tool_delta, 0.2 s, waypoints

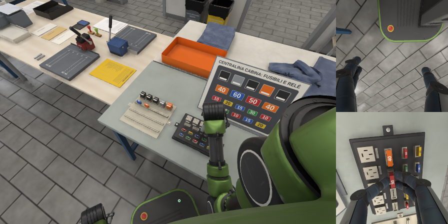R 190 708 359, -6 99 -10, -49 -12 -86, 6, tips 0 -12 144, 12 11 147, -12 12 146. L -272 935 -68, -4 100 3, 24 4 -97, 126, tips 0 75 145, 12 -74 147, -12 -74 147. Base. Head -21 56. Camera 1566, 0 83 56, 100 0 0

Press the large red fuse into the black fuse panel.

R500502490500500500504t500498500i500502499m500503499 L500500500 B500500500 E500500
